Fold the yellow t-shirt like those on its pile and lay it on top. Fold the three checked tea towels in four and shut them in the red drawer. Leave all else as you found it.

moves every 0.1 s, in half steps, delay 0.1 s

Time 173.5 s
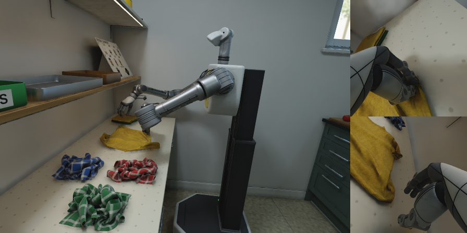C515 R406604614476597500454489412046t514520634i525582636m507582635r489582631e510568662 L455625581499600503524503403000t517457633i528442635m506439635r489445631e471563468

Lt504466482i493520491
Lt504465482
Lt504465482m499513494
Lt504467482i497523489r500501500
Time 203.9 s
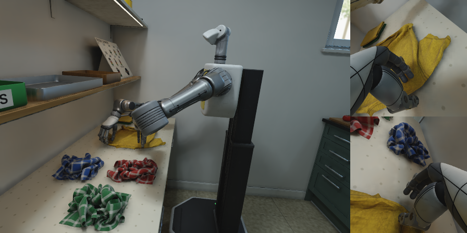C515 R406619522494600496460494408040t514522634i525579635m506579635r489579631e484579603 L457619518499600504512504401039t514477634i525421635m507421635r489421632e480547409

R508498503501488497500 L496500506
R510500507501488497500 L496502511
R511502510499490498500 L494502511
R511502510498490496500 L492504512
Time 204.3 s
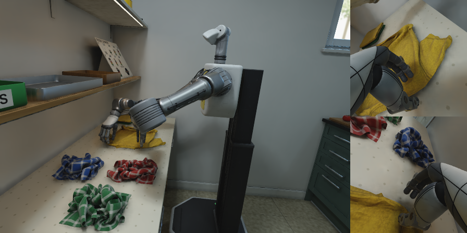C515 R407619522496600497468496405042t514522634i525580635m506579635r489580631e482577603 L456619519499600504510504401041t514478634i525420635m507421636r489420632e478545410

R510504508500490496500 L494504511
R510504507501492497500 L496504511
R509506505 L496506506
R506508504 L497508503
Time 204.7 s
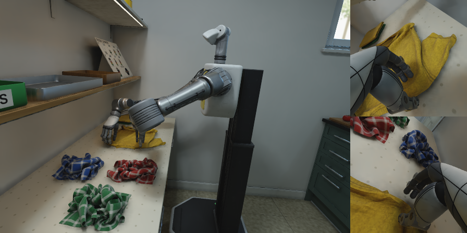C515 R409620524499600497475496403042t514522634i525580635m506579635r489580631e482576604 L454620521499600504510504401041t514478634i525420635m507421636r489420632e476546413

hold
R503500503
hold
R503498501
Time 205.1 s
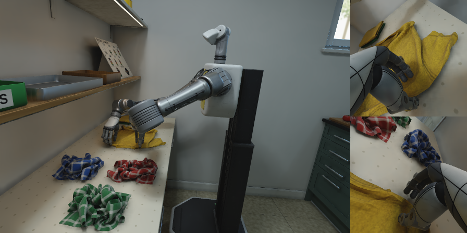C515 R410621524499600497475496403042t514522634i525580635m506579635r489580631e482577605 L453621521499600504510504401041t514478634i525420635m507421636r489420632e476547413

L503500501
R503506501 L503508501
R503514501 L502514504
R503516501 L502516504
R501514502 L501514502
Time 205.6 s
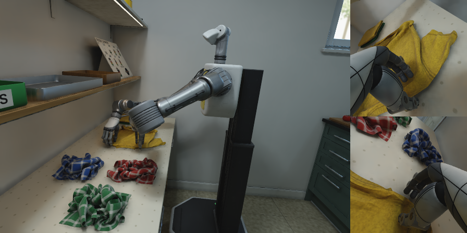C515 R410623524499600497475496403042t514522634i525580635m506579635r489580631e483578604 L453623521499600504510504401041t514478634i525420635m507421636r489420632e477548414

R501510502 L503510501
R503504501 L503504501
L503504501
hold
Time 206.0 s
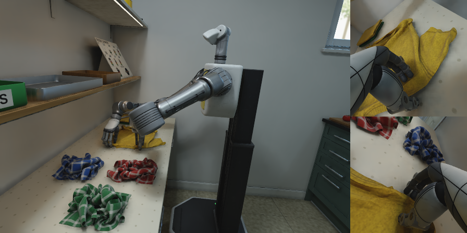C515 R410625524499600497475497403042t514522634i525580635m506579635r489580631e483578604 L453625522499600504510504401041t514478634i525420635m507421635r489420632e477550414

hold
R503502501
Lm500499500
Lt500500501
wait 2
Rt500501500i500499500m500499500r500498500 Lt500499500i500501500m500501500r500502500
Rt501505500i500495500m500496500r500495500 Lt501495500i500504500m500505500r500505500
Rt501508500i500492500m500493500r500492500 Lt501492500i500507500m500508500r500508500
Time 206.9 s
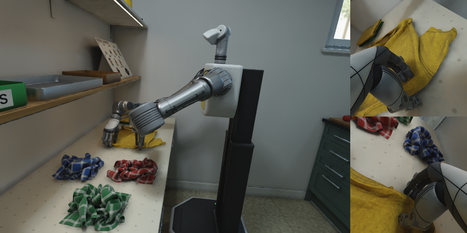C515 R410625524499600497475497403041t514522634i525580635m506579635r489580631e483578604 L453625522499600503510503401041t514478634i525420635m507420635r489420632e477550414

Rt502511500i500490500m500490500r500490500 L502502499t502489500i500510500m500511500r500510500
Rt500502500i500489500m500489500r500489500 Lt502486500i500511500m500511500r500511500
Rt500498500i500489500m500489500r500494500 Lt503485499i500511500r500506500
R502502499t501516497i499494498m500498499r500496500 Lt501492499i500505500m500505500r500506500
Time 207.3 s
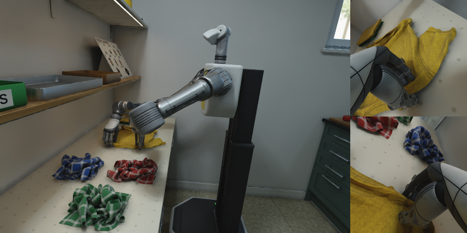C515 R410625524499600497475497403027t514526635i525569636m506569635r489568632e483578604 L453625521499600503510503401025t515472635i525430635m507432636r489432632e477549414

Rt503532490i498488494m500496497r500497500 L502502504t502491499i500505500m500504500
Rt505544483i497483492m500493496r500497500 Lt502486496i499506498m500504499r500506500
Rt503530486r500497500 L503502501t503474491i498513495m500507497r500505500
Rt502523488m500494498 Lt503473488i497515494m499508496r500505500
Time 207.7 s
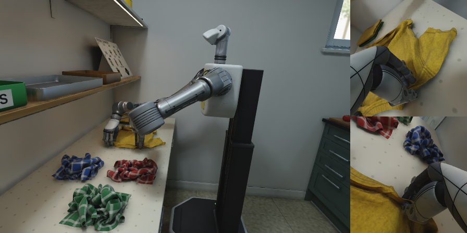C515 R409626524499600497475497403000t518545630i524559632m506561632r489563632e483578604 L453625522499600503510504401007t517461634i525438635m507438635r489438632e477550414

R503500501t502523489i497483493m500495499r500497500 Lt501483493i498511496m499506498
R503502501t502522489r500497500 L502502499t501487495i498509497m500504499
R503504501t501520491i498483494r500497500 L502504499t500489496i499509497
R503504501t501518492r500497500 Lt500492497i499507498m500503499r500501500
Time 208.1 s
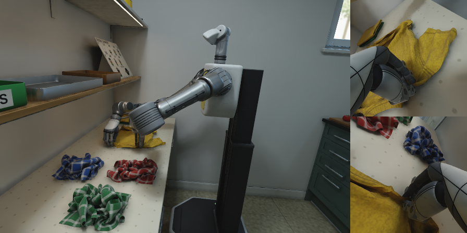C515 R410626524499600497475496403000t518548630i524561634m507559633r489560632e483578604 L453625522499600504510504401000t518455632i525439635m506440635r489443632e477550414

R503506501t501515494i498485495m499496499 Lt500495498i499506498m500502499
Rt500511496i497488496r500497500 L503504501t500497499i499504499
Rt500508498i498490497m500497500 Lt500498500i499503499m500501500
R501506502t500505499i499492497m500498500 L502504499t500499500
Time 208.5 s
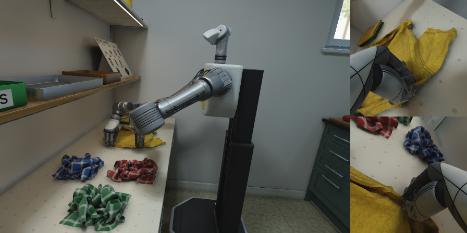C515 R410626524499600496475496403000t518547631i525560635m506558633r489557632e483578604 L453625522499600504510504401000t518456633i525440635m507440635r489444632e477550414

R501504502t499503500i499493498m500499500 L502506499
Rt499500500i499495498r500499500 Lt500499500i500501500
Rt499498501i499496499m500500501 L502504499t499500500
Rt499497501i499497499 Lm500499500
Rt499496502m500501501 Lr500501500
Ri500498500 Lt500499500
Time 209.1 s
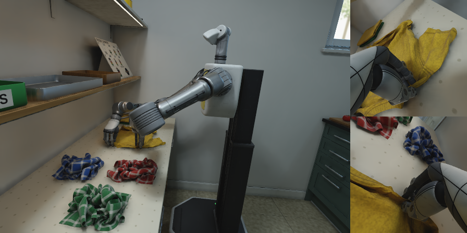C515 R409626524499600496475496403000t518545632i525559635m506558634r489555632e483578603 L453625522499600504510504401003t517459634i524440635m506439635r489444632e477550414

Rt499495502 Lt499500500
L502504499i501500500
Rr500499500
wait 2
Rt500503499i499495498m500498499 Lt500493498i499504499m500502500
Rt501515494i498488495m500495498 Lt502480493i498511496m500506498
Rt503527487i496481491m500491496 Lt504468485i497518492m499510496
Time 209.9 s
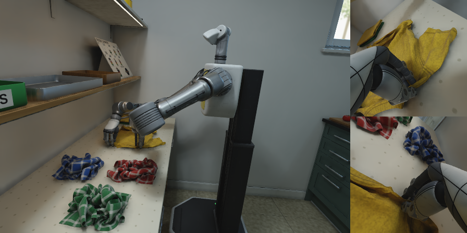C515 R409625524499600496475496403000t518545632i525559636m506558635r489554632e483578603 L453625522499600504510504401002t517458634i525440635m506440635r489445632e477550414

Rt504531483i495478489m500490495 Lt504466482i496520490m499511495
Rt504531483 Lt504467482
Rt504531483i497477489r500499500 Lt504468482i493519491r500501500
Rt503530484m499490495 Lt504469483i491516493m500511495
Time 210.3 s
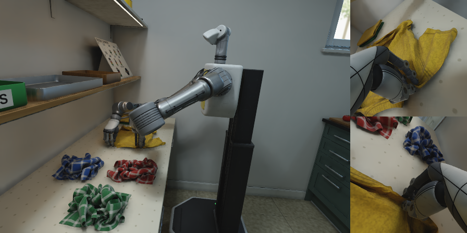C515 R409626524499600496475496403000t518547632i526558635m507557634r489554632e483578603 L453625522499600504510504401000t518453632i530444634m506441634r489445632e477550414

Rt503530484 Lt504469483i493518492
Rt503530484 Lt504469483i497522490
Rt503530484i496477489 Lt504470483i501524489
Rt503530484 L500504500t503470483
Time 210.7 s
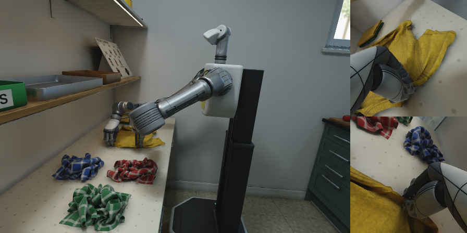C515 R410626524499600496475496403000t518547632i525559635m506557635r489553632e483578603 L453625522499600504510504401000t518452632i519438636m505442634r489445632e477550414

Rt503530484 Lt503470483
Rt503530484r500499500 Lt503470483
Rt503530484 Lt503470483
R503504503t503530483 L504502500t503470483
R505492502500500504500t503530483 L504492498t503470483
R506476499500500509500t503530484 L501478497497500499500t503470483
R509458496501500513500t503530484 L500460496t503470483
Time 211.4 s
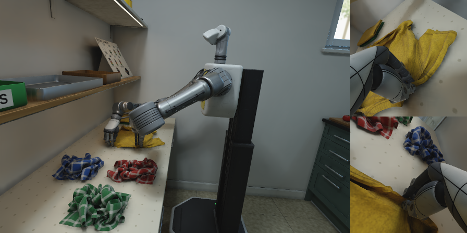C515 R410625524498600496475496403000t518547632i525559636m506557635r489552632e484579604 L453625522499600504510504401000t518452632i521438636m506442634r489445632e477549414

R514446492501500517500t503530484m499489495 L502446490t503470484
R514438483500500520500t504530483 L504436480t503470484
R514434472500500520500t504530483i495476489 L506434471499500503500t503470484r500501500
R512438459499500518500t504531483 L507438462500500504500t503470484m500511495
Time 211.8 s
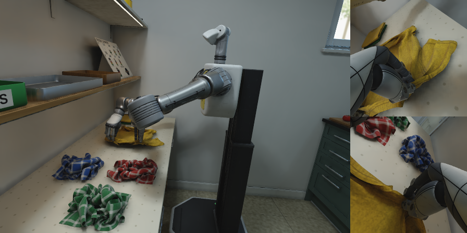C515 R411614522486599497476493403000t518548632i525559636m505556635r489552632e485579607 L453614519499600503510503401000t518451632i522438636m506442635r489445632e476541410

R510448449499500518500t504531483 L506448455500500504500t503470483
R508468446500500513500t504531483m501490495 L507468448500500504500t503470483i499526488
R507486444500498509500t504530483 L506486447t503470483
R506496445t504530483e484488465 L505496447t503470483
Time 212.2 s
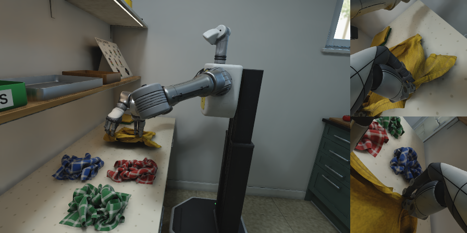C515 R412604511474596497477490403000t518548632i527558636m505556635r489552632e483579603 L454603509495600503510504401000t518451632i522438636m506441635r489446632e482531401

R505498449t504531483e479478472 L504498452t503470483
R504498461t504531483i493477489e485482476 L502498462t503470483
R503498472t504531483e492490477 L503498472t503470483
R502498486t504531483e496498486 L503498488t503470483
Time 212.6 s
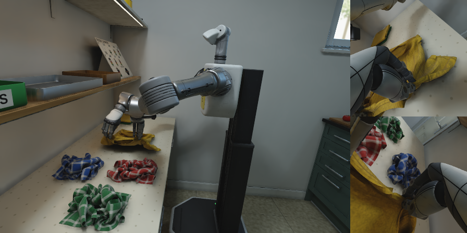C515 R413603500472596497478490403000t518548632i527558636m506556635r489552632e480576596 L454603498495600503510504401000t518451632i524438636m506441635r489446632e489524395

Rt504531483i494476488e498500495 Lt503470483
Rt504531483 Lt503470483
Rt504531483i494475488 Lt503470483
Rt504531483m499489494 Lt503470483
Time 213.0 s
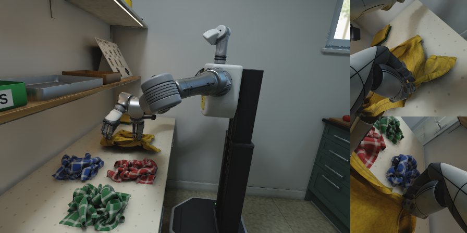C515 R413603498472596497478490403000t518549632i526559636m506556635r489552632e480575595 L454603496495600503510504401000t518451632i524438636m506441635r489446632e490523394

Rt504531483 Lt503470483
Rt504531482 Lt503470483
Rt504531482 Lt503470483
Rt504531482m501489494 L503500501t503470483
R504504498t504531482 L504506498t503470483
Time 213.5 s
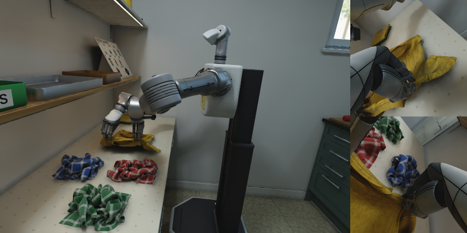C515 R413603498472596496478490403000t518549632i526559636m505556635r489552632e480576595 L454603496495600503510504401000t518451632i524438636m506441635r489446632e490523394

R506512495501502497500t504531482 L508512494t503470483
R508520490500502496500t504531482 L512522492t503470483
R510528489500500496500t504531482 L515530489499502498500t503470483
R512534488499500494500t504531482 L515536489501502497500t503470483
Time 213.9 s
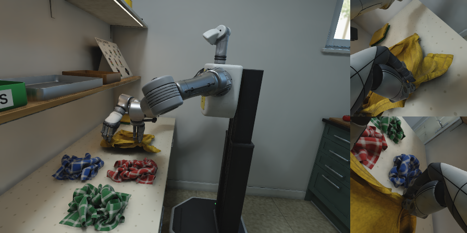C515 R414607496474597497477491403000t518549632i526559636m506556635r489552632e480576593 L456607495495600503510503401000t518451632i524438636m506441635r489446632e491525393

R514536487500500491500t504531482 L516538491501500497500t503470483
R515538489499500489500t504531482 L516542493500500496500t503470483
R514538492499500489500t504531482 L516542493t503470483
R511536495499500489500t504531482 L512538497499500498500t503470483
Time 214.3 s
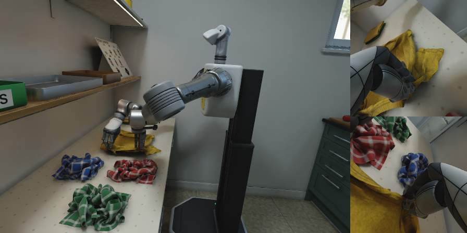C515 R417616493481598497476493403000t518549632i526559636m506556635r489552632e482578590 L459616492498600504509504401000t518451632i524438636m506441635r489446632e492529393

R507530501500500491500t504531482 L509534500499500498500t503470483
R505524506499500494500t504531482 L505526506t503470483
R501516508498500496500t504531482 L504518509t503470483
R501508508t504531482 L503508507t503470483
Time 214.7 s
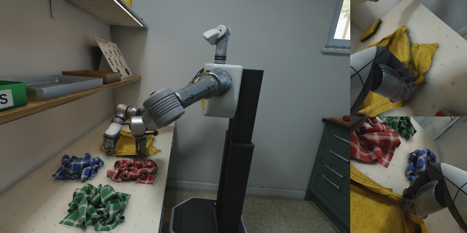C515 R418622493487599497476494403000t518549632i526559636m506556635r489552632e483580588 L460623493500600503509503400000t518451632i524438636m506441635r489446632e492534394

R502502504499500498500t504531482 Lt503470483
Rt504531482 Lt503470483
R503498501t504531482 Lt503470483
Rt504531482 Lt503470483
Rt504531482 Lt503470483
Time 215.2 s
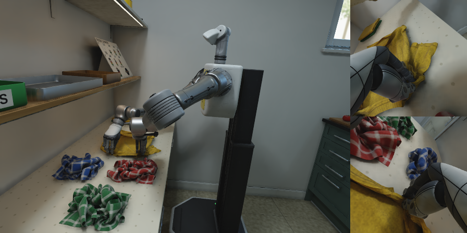C515 R418623494488599496476494403000t518549632i526559636m506556635r489552632e483580588 L460623493499600503509503400000t518451632i524438636m506441635r489446632e492535394

Rt504531482 Lt503470483
R502498504t504531482 Lt503470483
Rt504531482 Lt503470483
Rt504531482 Lt503470483
Rt504531482 Lt503470483
Rt504531482 Lt503470483
Rt503528484i494477489m499490495r500501500 Lt503473485i497523490m500510495r500499500
Rt500510494i497492495m500502498r500509501 Lt500490494i499509495m500499498r500490501
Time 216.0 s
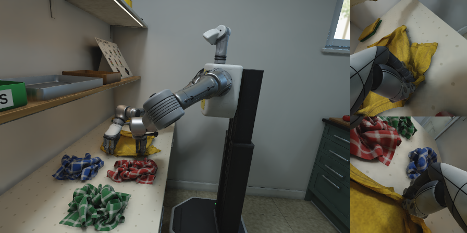C515 R418623494488599496476494403000t518549632i526559636m506556635r489552632e483580588 L460623493499600503509503400000t518451632i524438636m506441635r489446632e492535394

Rt496483501i499513499m500513499r500520501 Lt496516501i500490499m500486500r500482501
Rt495471502i500521500m501526501r500524500 Lt495529502i499482499m500482500r500479500
Rt494467503i499523500m501525501r500522499 Lt495532503i499478500m500482501r500480499
Rt497482501i499514500m500514501 Lt497518501i500487500m500488500r500488499
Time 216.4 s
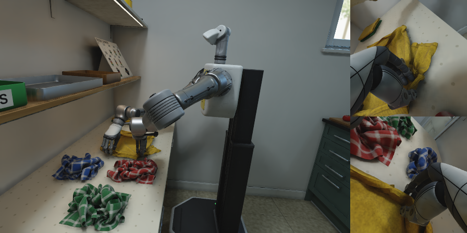C515 R418623494488599496476494403029t515529634i526575636m506575635r489574632e483580588 L460623493499600503509503400028t515470633i525426635m506426635r489426632e492535394

Rt499495500i499504499 Lt499505500i500496500m500494500
hold
Rm500499500
hold
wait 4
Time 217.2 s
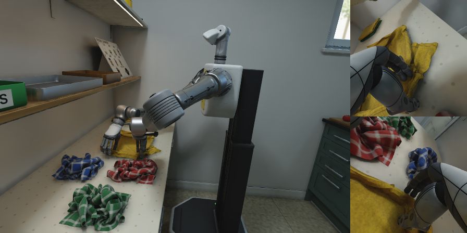C515 R418623494488599496476494403048t513519634i525582635m506583636r489583632e483580588 L460623493499600503509503400046t513481634i525418635m506418635r489418631e492535394

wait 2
R503494503 L503496501
R503484503 L503486501
R503474503 L503474501
R506460504 L503460501
R508450503 L503452501e494456496
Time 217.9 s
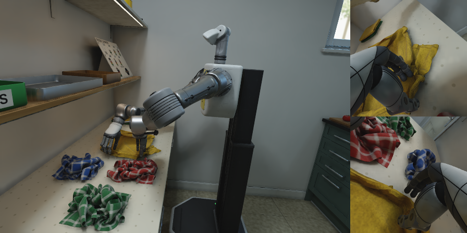C515 R418620494488599496476494403048t513519634i525582635m506583636r489583632e482579589 L460621493499600503509504401046t513481634i525418635m506418635r489418631e492533394

R508446503 L503448501e496454495
R508456503 L503456501
R505476502 L503476501
hold
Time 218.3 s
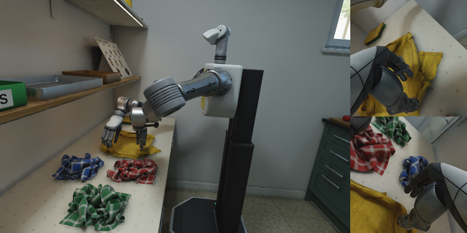C515 R420610495488599496476494403048t513519634i525582635m506583636r489583632e480577591 L460611493499600503509503401046t513481634i525418635m506418635r489418631e493525392

hold
hold
B498499500
B489494500
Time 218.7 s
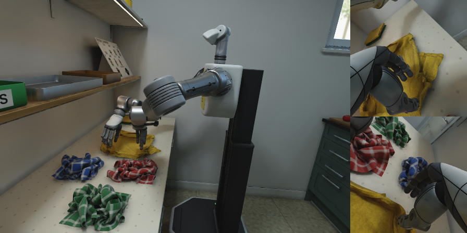C515 R419610495488599496476494403048t513519634i525582635m506583636r489583632e480576591 L460610492499600503509503401046t513481634i525418635m506418635r489418631e493525392

B475486500
R510494507501500502500 B463480500
R514490507 B455476500
B454475500
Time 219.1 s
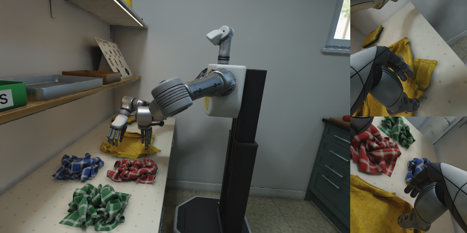C515 R429610499489599497476494403048t513519634i525582635m506583636r489583632e490576596 L469610497500600504509504400046t513481634i525418635m506418635r489418631e503525397

B459477500
R493504499 B469483500
B482490500
hold
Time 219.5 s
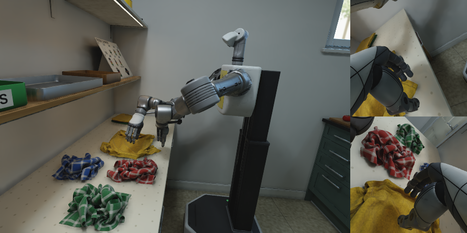C515 R448609508488599497476494403048t513519634i525582635m506583636r489583632e508576603 L489610505499600503509503400046t513481634i525418635m506418635r489418631e520525405

hold
hold
hold
hold
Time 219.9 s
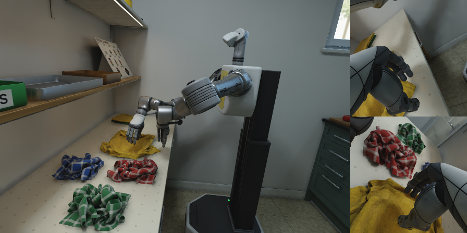C515 R448610508488599497476494403048t513519634i525582635m506583636r489583632e509576604 L489611506500600503509504401046t513481634i525418635m506418635r489418631e522525406

hold
hold
hold
hold
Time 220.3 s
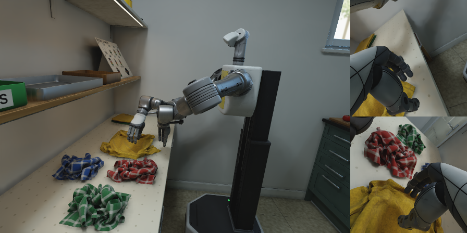C515 R449610508488599497476494403048t513519634i525582635m506583636r489583632e510576604 L490610506499600503509503400046t513481634i525418635m506418635r489418631e522525406

hold
R496498515500504500500t501503500i500497500m500497500r500497500 L500498513500494500500t500499500r500501500
R487500530499510498500t500506499m500498499 L495500527500488500500t500494500i500502500m500501500
R478500543499516498500t500501500i500500501m500499500r500499500 L489502543500480500500t500499500i500501500
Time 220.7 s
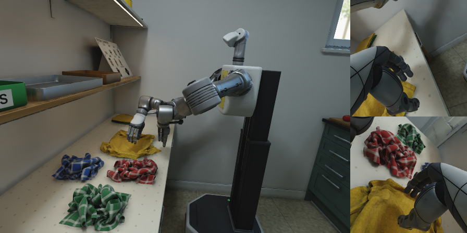C515 R449610509488599497475494403046t513519634i525582635m506582635r489583632e510576605 L489610507499600504511504401046t513481634i525418635m506418635r489418631e522526406

R471502553499520498500t500502500i500500501m500499500r500499500 L485502555500476500500t500497500i500501500
R466502561499522498500t500509499i500495500m500497500e501496537 L483500560501472502500t500502500
R464502567497524499500t500500501i500498499m500499500e500494539 L482500563501468502500
R463500569497524499500t500498500e504500533 L483502565501468502500
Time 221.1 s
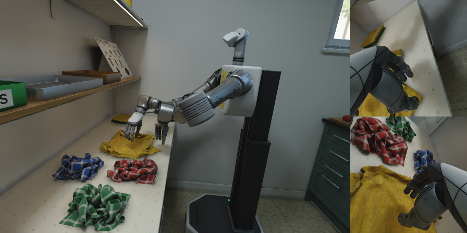C515 R442610520490599498461494408039t514524634i525579636m506580635r489580632e510577611 L486611517499600503528503404042t514478634i525420635m506419635r489419632e519539411

R464502567498524496500i500502500 L482502566499468503500
R464502567498526496500 L482502566499468503500
R463502568499526498500t500499500 L482502567501468502500
R463502569499524498500 L482502567501468502500
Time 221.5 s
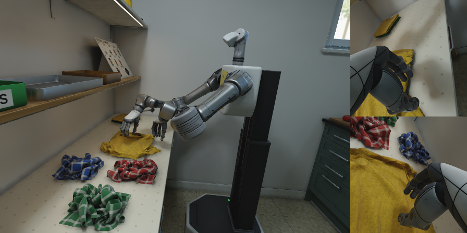C515 R434611534492600498445494417041t514522634i525579635m506579635r489580632e512577618 L481611531499600503550503413044t514479634i525420635m506419635r489419632e514555422

R464500567499524498500 L482502566499468503500
R464502567499526498500 L482502566499468503500
R464502567499526498500 L483502565501468502500e476544583
R464502567499524498500 L483502565500468500500
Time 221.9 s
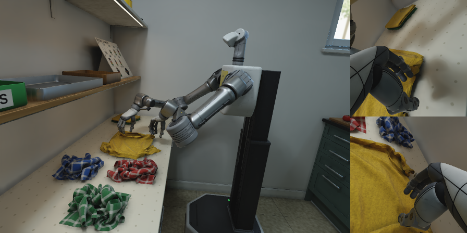C515 R425612549493600499430494429041t514522634i525579635m506579635r489580632e513577622 L477612545498600502569503428044t514479634i525420635m506419635r489419632e510568438

R464502567499524498500 L482502566498468501500
R464502567499526498500 L482500566499470503500
R464502565499526498500 L483500565499470503500
R467502559499522498500 L484502558499472503500
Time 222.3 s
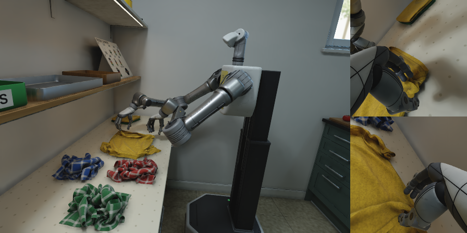C515 R417613563495600498418495444041t514522634i525579635m506579635r489580632e513577625 L472613558498600502584503446044t514479634i525420635m506419635r489419632e505576456

R473500552499518498500 L486502550501476502500
R480498538500514500500 L491500537501482502500
R487498525501510502500 L495498527499488503500
R494498511 L500498513498494501500
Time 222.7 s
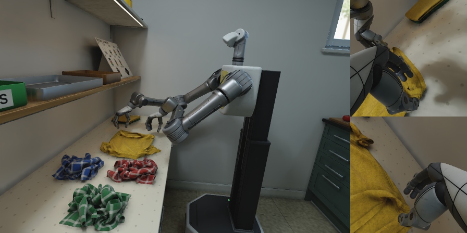C515 R411614574497600498410496456041t514522634i525579635m506579635r489580632e512575627 L469614569497600502593503463044t514479634i525420635m506419635r489419632e505580472

R499498503500502500500 L502498504500498500500
hold
L501500497
hold
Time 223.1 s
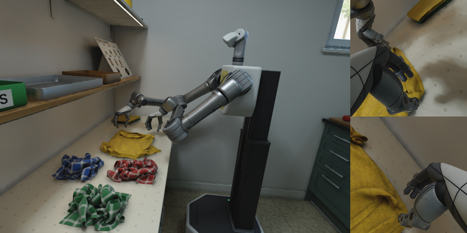C515 R409614576497600498409496458041t514522634i525579635m506579635r489580632e512575627 L468614571497600501594503465044t514479634i525420635m506419635r489419632e504580475

hold
R503496497
L501498497
R503498497
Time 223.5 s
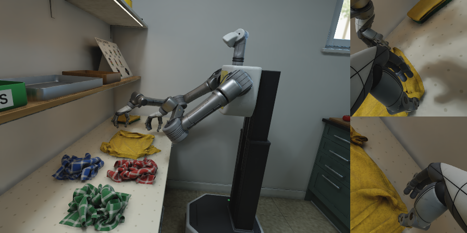C515 R410614576497600498409496458041t514522634i525579635m506579635r489580632e512575627 L468614571497600501594503465044t514479634i525420635m506419635r489419632e504580475

hold
hold
hold
R502504499 L502504499e497496499
R502512499 L502510499e500498496
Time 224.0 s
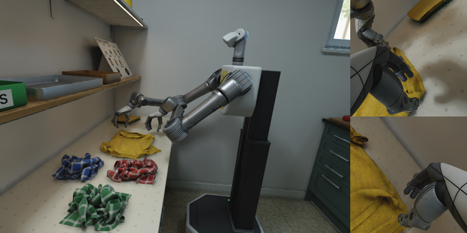C515 R410614576497600498409496458041t514522634i525579635m506580635r489580632e512575627 L468614571497600501594503465044t514479634i525420635m506419635r489419632e504580474

R499522498502500499500 L503518497e505504496
R498528496 L504522494e508508494
R498528496 L504522494e508508494
R499526498 L503520497
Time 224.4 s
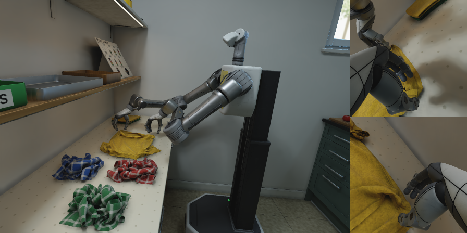C515 R409619575497600499409497458041t514522634i525579635m506580635r489580632e512576625 L468618570497600501594503465044t514479634i525420635m506419635r489419632e505581473

R500520500 L504516498
R502514499 L504510498
R502506499
hold
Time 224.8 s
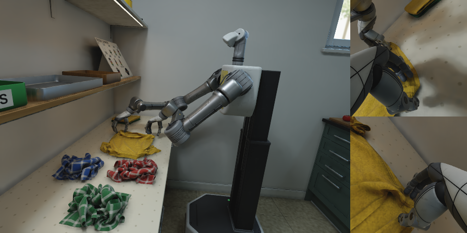C515 R408624575497600499409497458041t514522634i525579635m506580635r489580632e513577623 L468621570497600501594503465044t514479634i525420635m506419635r489419632e507582473

R502498499 L502498499
hold
L502500499
L502506499
L502514499
L502516499
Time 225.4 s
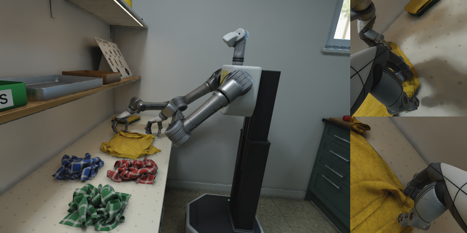C515 R408624575497600499409497458041t514522634i525579635m506580635r489580632e513577623 L468623570497600501594503465044t514479634i525420635m506419635r489419632e507583473

L502514499
L500510500
L502506499
L502504499
